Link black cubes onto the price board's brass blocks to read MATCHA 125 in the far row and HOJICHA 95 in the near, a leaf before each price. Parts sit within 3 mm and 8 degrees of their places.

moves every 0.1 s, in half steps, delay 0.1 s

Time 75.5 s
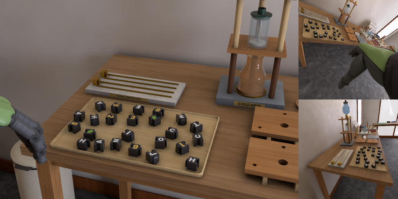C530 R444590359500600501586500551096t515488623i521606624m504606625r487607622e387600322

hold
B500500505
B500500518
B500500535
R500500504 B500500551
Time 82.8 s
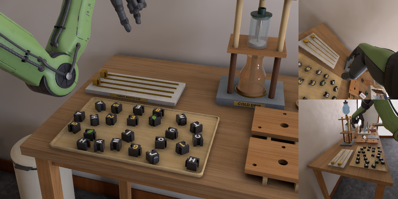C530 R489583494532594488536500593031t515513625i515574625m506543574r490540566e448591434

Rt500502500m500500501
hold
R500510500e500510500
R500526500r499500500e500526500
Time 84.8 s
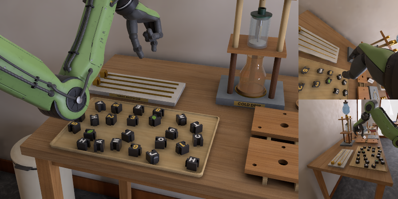C530 R499603490518597486563500578025t515519624i515575626m506543575r490540566e453604430

R545588479510538510500
R545588479511536508500
R545590479513534507500
R545588479513534507500
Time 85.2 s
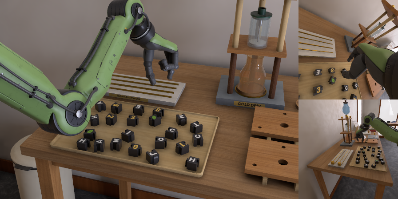C530 R509622486506599490582500557025t515519624i515575626m506543575r490540566e454607420

R541576481513532507500
R539564481514530505500
R533546485510524503500
R525532486508518503500
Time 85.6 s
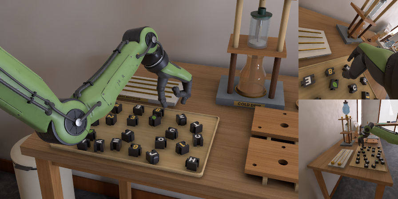C530 R517638482500600499593500537025t515519624i515575626m506543575r490540566e455609414

R515516493504510501500
hold
hold
R498498499
R501500498t500504501i500495500
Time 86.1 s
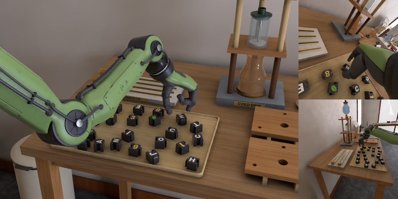C530 R520641481499600501595500531025t515519624i515575626m506543575r490540566e456609413

R507512500t500504500
R510524503500498500500t500504500
R506528502t500505499i500495499m500500499
R502524501500498500500t500501500i500499500
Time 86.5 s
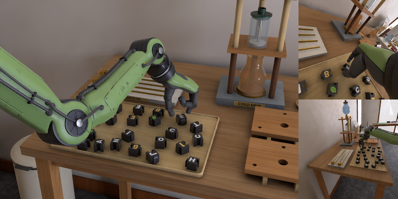C530 R521644481499600501595500532020t516522624i515571626m506543575r490540566e456609413

R500514500t500504499i500495499
Rt499499500i499501500
hold
Rt500502501i500497501m500500501
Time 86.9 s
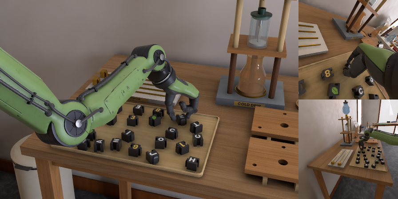C530 R522647482499600501595500532016t515525624i515568625m506543574r490540566e456609413

Ri500496500
Rt500504500i500495500
Rt500505500i501494500
Rt500505500
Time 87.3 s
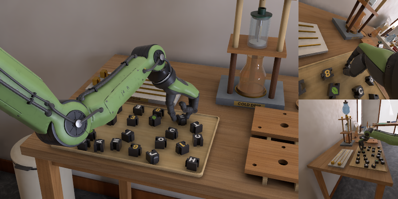C530 R522647482499600501595500532012t515527625i515565626m506543574r490540566e456609413

Rt500503499i500497499
Rt501509498i501492497m500500498r500500498
Rt501514496i502486495m500500497r500500497
R500498500t501516495i502485495
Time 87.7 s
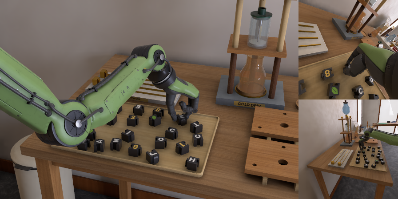C530 R522647482499600501595500532010t515528625i515563625m506543574r490540565e456609413

R500478500t501517495i502484495m500500497r500500497
R496458505m500500497r500500497
R479448522500494500500m500500497
R461454543500482500500t502516495m500500497r500501497
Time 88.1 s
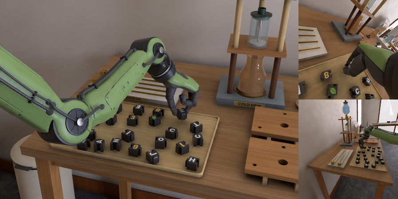C530 R521641482500600501595500533009t515529624i515563625m506544570r490540561e456608413

R445472562498470499500
R436488575498464499500m500500497r500501497
R431498578498462499500
R431500578498462499500m500500497r500501498
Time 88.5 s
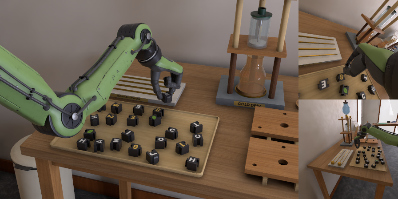C530 R509636496500600500585500553009t515530624i515563625m507544567r490541558e452609421

R431500578498462499500
R431500578498464499500m500501497r500501499
R430498580500464500500
R427500580500466500500
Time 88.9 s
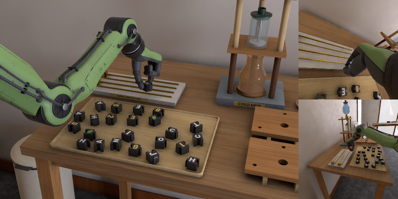C530 R495636512501600499567500574009t515530624i515563625m507544564r490542556e444608432

R428500579500466500500
R428500579498466499500
R428500579501468498500
R428500579501470498500
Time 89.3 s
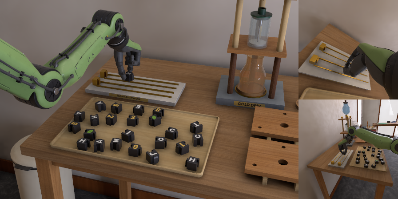C530 R480636529502600498546501589009t515530624i515563625m507545563r490543556e436604444

R434500573501472498500
R443502565501476498500
R455506549500482500500
R465508534500488500500
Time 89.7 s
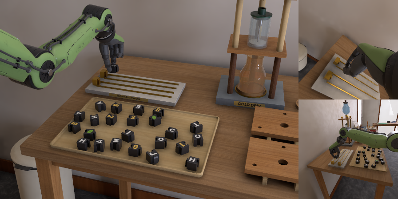C530 R467637544504600499528500596009t515530624i515563625m507545563r490543556e431597454

R481506519
hold
hold
hold
hold
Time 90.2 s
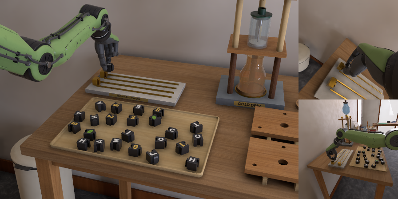C530 R463638548504600499524500597009t515530624i515563625m507545563r490543556e429593457

hold
R502502501
R502506501
R502508501
R500510500
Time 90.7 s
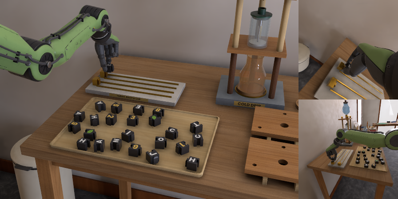C530 R463639548504600499524500597009t515530624i515563625m507545563r490543556e430593457

R500508500
R500510500
R500512500
R500510500
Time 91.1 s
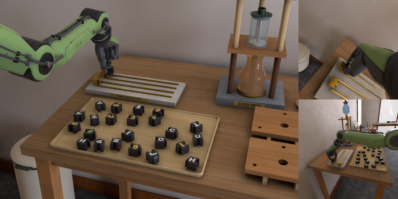C530 R463641548504600499524500597009t515530624i515563625m507545563r490543556e430593457

R500510500
R500510500
R500510500
R500508500
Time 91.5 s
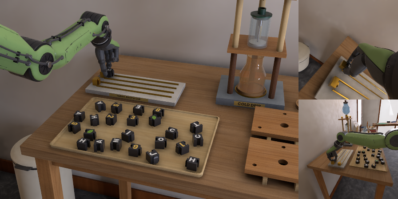C530 R463643548504600499524500597009t515530624i515563625m507545563r490543556e430593457

R500508500t502514496i502485495
R498506499t501506498i501493498
Rt500499500i500501500
Rt500498500i500502500
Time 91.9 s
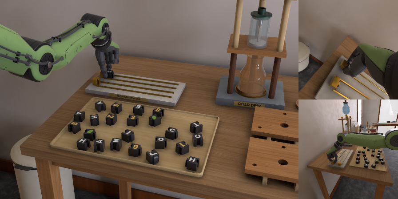C530 R463644548504600499524500597010t515529624i515563625m507545563r490543556e430593457

R500502500t500497500i500503500
Rt500496500i500503500
Ri500505500m500499504r500499503
Ri500503500m500499506r500498506
